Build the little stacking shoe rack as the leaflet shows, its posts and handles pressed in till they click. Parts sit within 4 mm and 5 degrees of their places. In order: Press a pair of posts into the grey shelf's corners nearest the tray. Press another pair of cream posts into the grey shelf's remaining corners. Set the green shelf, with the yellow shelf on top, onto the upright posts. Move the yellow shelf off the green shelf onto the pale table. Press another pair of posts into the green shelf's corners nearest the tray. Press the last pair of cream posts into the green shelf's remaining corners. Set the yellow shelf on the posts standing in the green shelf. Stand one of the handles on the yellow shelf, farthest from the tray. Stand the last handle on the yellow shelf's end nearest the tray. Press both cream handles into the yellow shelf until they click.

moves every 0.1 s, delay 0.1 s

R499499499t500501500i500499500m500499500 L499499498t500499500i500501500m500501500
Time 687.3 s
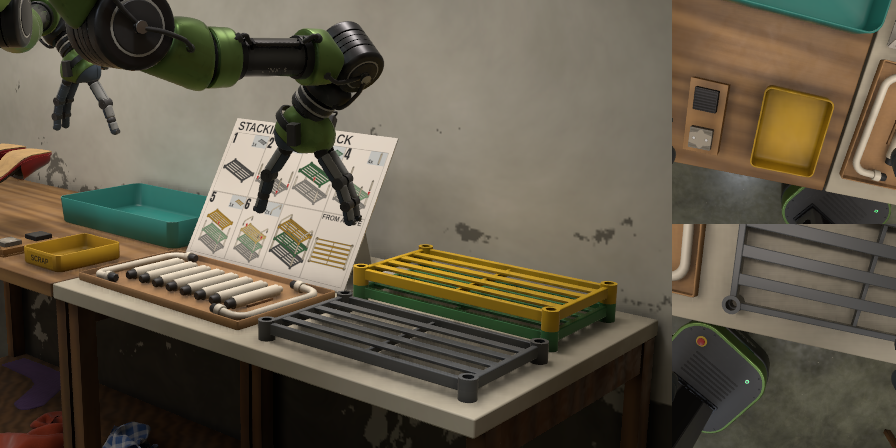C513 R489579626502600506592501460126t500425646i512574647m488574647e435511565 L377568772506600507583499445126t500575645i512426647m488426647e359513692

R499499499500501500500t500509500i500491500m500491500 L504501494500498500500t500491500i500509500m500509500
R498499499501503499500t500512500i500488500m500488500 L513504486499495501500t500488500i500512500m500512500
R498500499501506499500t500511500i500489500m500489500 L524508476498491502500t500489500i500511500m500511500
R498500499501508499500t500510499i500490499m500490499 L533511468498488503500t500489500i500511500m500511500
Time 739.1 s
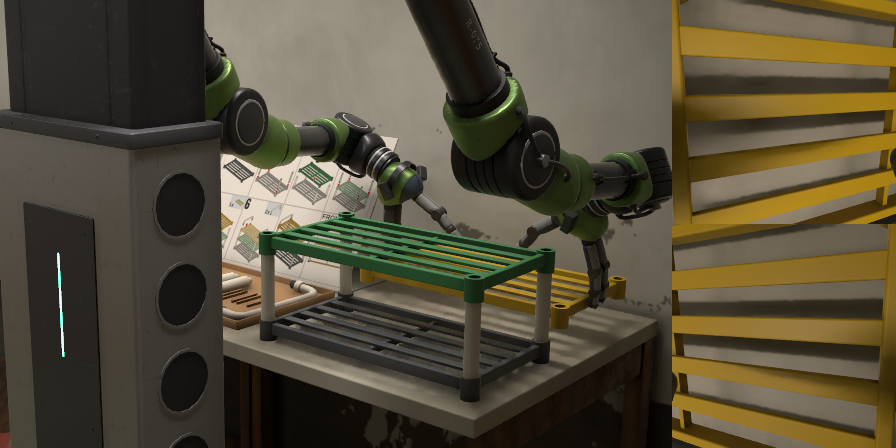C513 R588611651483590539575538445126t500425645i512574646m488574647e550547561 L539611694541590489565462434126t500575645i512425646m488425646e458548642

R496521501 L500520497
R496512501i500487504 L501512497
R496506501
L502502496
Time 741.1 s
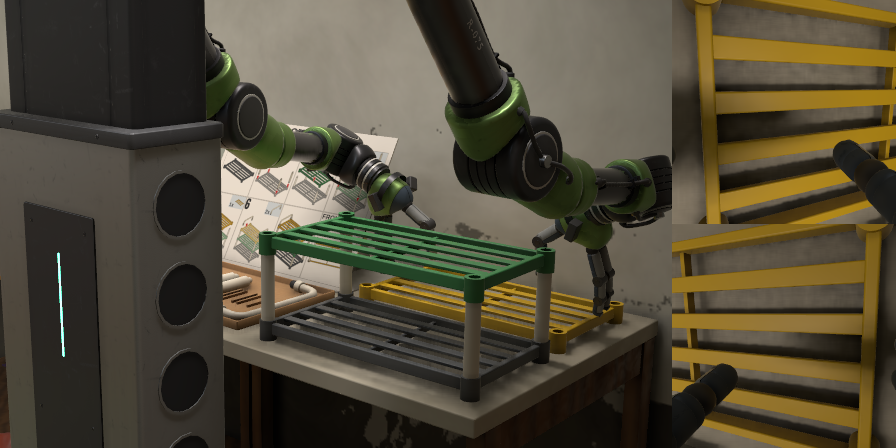C513 R589611650485591539575536444092t500465646i512574647m488574647e550548560 L535614697541591489564463433094t500537646i512426647m488426647e457547644

R454469521494503491500t500512500 L481482498508497507500t500487500
R449472524493503491500t500508497i500491502m500491502 L478487496509497508500t500496499i500505501m500505501
R447473525493503491500t500503500i500497500m500497500 L475487494510497508500t500487495i500517503m500517503
R447474526493503490500t500502500i500490499m500490499 L473485492510497508500t500496500i500507500m500507500
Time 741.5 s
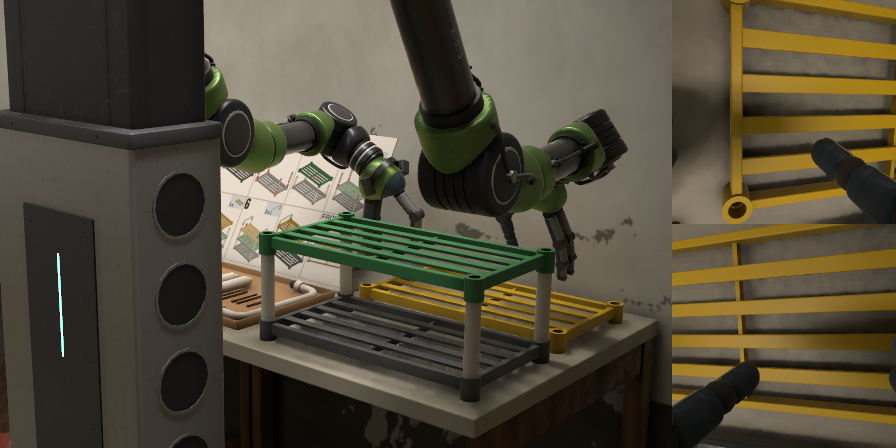C513 R574600657495595532576524440076t500477645i512570648m488570648e539553559 L529608697535594499569474432080t500526645i512428647m488429648e453552637

R447474526494503490500i500491499m500491499 L471482490510497508500i500508499m500508499
R449475524494503491500i500490499m500490499 L471481489510497508500i500505497m500505497
R452476523494502491500i500489499m500489499 L471481489510497507500i500507499m500508499
R458479520495502492500i500489500m500489500 L475483492509498506500i500509499m500509499
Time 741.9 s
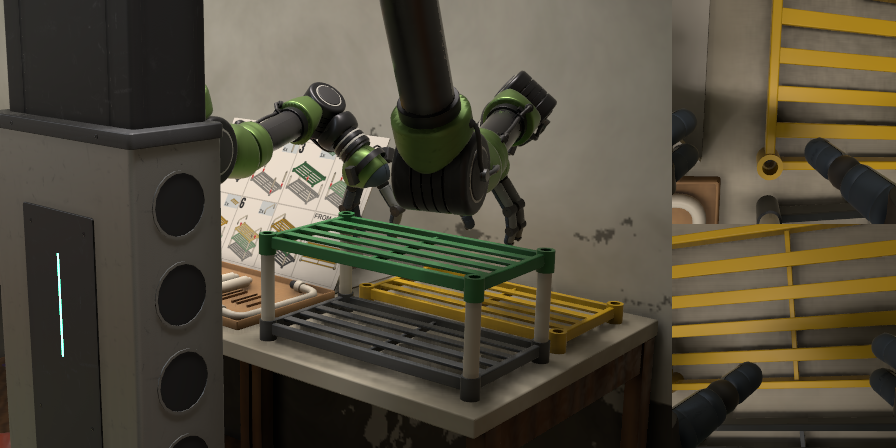C513 R555591667508597523576509435062t500478645i512557647m488557647e529553565 L518601694525596513573490433062t500522646i512443647m488442647e446558625

R465483516496502494500i500488500m500488500 L478486494507498505500i500511500m500511500
R474487512497502495500i500487500m500487500 L484490496505498504500i500511500m500511500
R482490508498501497500i500488500m500488500 L488493496504499503500i500512500m500512500
R489494504i500488500m500488500 Li500512500m500512500
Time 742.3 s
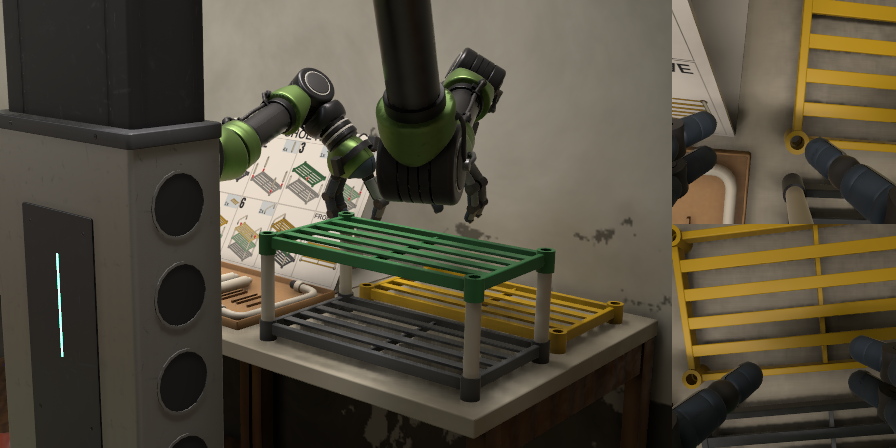C513 R545586672515597519575501434048t500478645i512543646m488543646e525551569 L511598693520596521575499434050t500522646i512455647m488454647e443560620

Ri500488500m500488500 L497497498i500512500m500512500
Ri500488500m500488500 Li500512500m500512500
R500499499500500500500i500488500m500488500 Li500512500m500512500
Ri500488500m500488500 Li500512500m500512500
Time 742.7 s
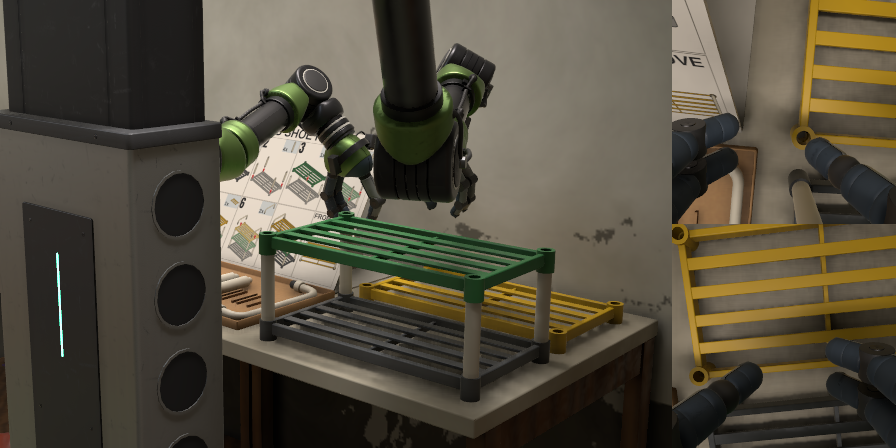C513 R544586673516597518575500434036t500478645i512531647m488531647e524551570 L511597693519596521575500434038t500522646i512467647m488466647e442560620

Rt500510497i500494499m500494499 Lt500499500
Rt500500501i500499500m500499500 Lt500485494i500511497m500510497 B500501500
Rt500503499i500497499m500497499 Lt500500499i500505500m500505500 B498507500
Rt500511496i500488497m500488497 Lt500503500 B496517500
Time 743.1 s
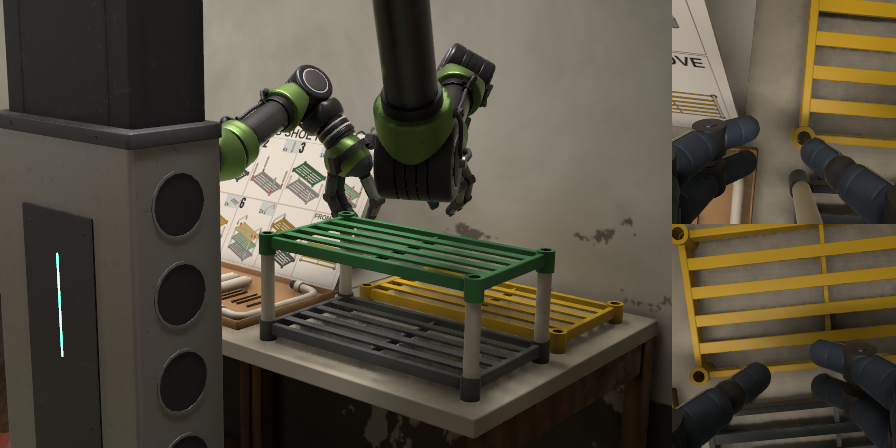C513 R544586673516597518575500434025t500482645i512524646m488524646e524551570 L511597693519596522575500434020t500515644i512479646m488478646e442560620

Rt500497500i500497500m500497500 B495528500
B493537500
Lt500501501 B491544500
Ri500502501m500502501 B489551500
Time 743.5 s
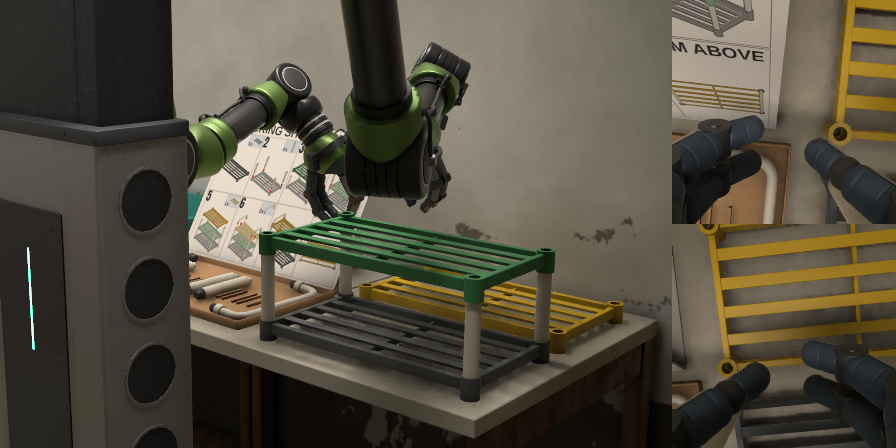C513 R532586680516597518575501434021t500481644i512519646m488519646e515551576 L499597699519596522575500434025t500521645i512480647m488479647e433560626

B489556500
B488560500
B487561501
B487562501
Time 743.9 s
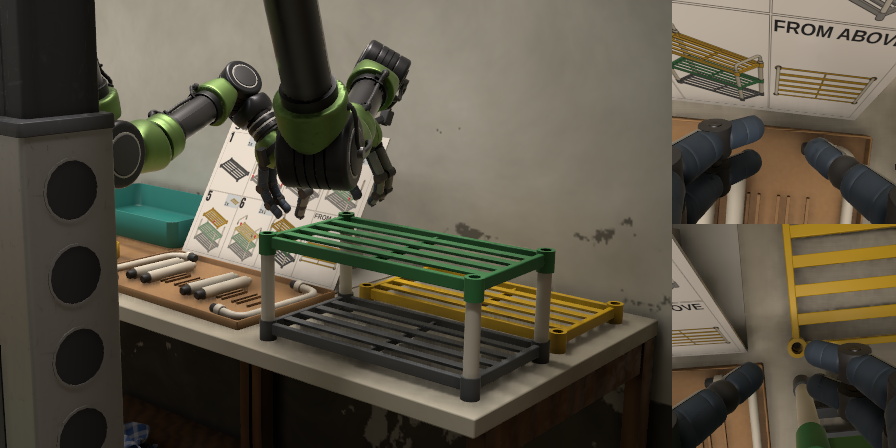C513 R507586694516597518575500434025t500479645i512521646m488521646e488551591 L474597714519596522575500434025t500521646i512480647m488479647e405560641

B488561500
B488558500
B489553500
B490548500
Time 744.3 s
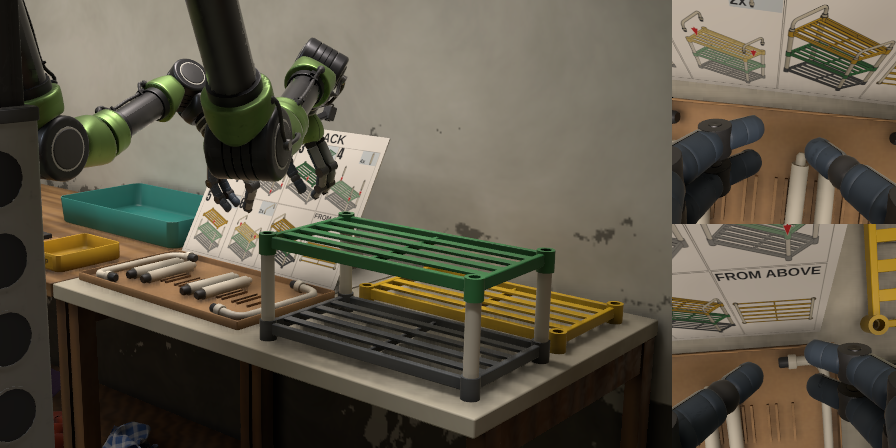C513 R484586708516597518575500434025t500479645i512521646m488521646e465551604 L451597728519596521575500434025t500521646i512480647m488479647e383560654

B492541500
B494532501
B495523501
B497513500
